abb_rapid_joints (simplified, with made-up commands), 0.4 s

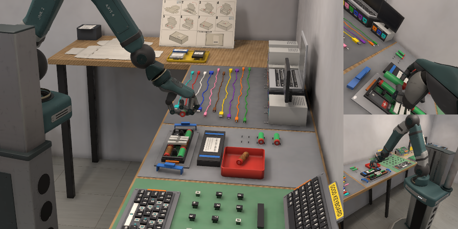R joints 71 17 131 -8 8, 234 -447 87, 10 -2 -100, 21 -98 4, 4, tips 18 33 106, 18 60 108, 6 45 63. Torso joints 625. Base. Camera -1256 -999 681, 87 35 -35, 37 -93 0
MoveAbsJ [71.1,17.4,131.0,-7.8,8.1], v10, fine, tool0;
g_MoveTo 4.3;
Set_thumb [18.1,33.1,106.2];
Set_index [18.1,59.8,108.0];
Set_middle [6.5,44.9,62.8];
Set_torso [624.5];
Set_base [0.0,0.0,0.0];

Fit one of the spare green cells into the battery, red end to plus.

MoveAbsJ [71.3,18.4,136.7,-14.6,8.0], v100, fine, tool0;
g_MoveTo 0.0;
Set_thumb [19.6,48.2,97.7];
Set_index [21.6,44.9,98.6];
Set_middle [6.5,45.9,61.3];
